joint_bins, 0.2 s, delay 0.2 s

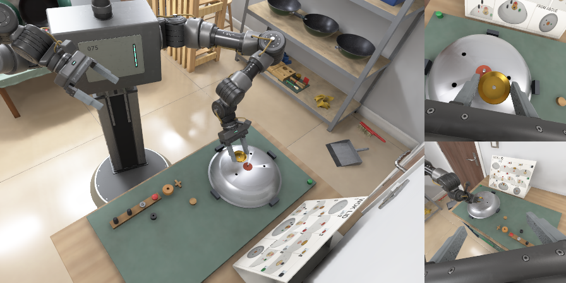R joints 118 40 -63 144 -66 1 -29, 399 -65 1321, 46 69 -56, 85 -53 4, 110. L joints 102 53 -122 128 -64 -48 -5, 523 374 977, 62 16 -77, 26 -97 0, 57. Torso joints 788. Base. Camera 1082 -99 1904, -55 33 -77, 40 91 10

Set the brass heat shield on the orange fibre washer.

128 128 128 128 128 128 128 255 128 129 128 128 127 128 128 118 128 128 128 128
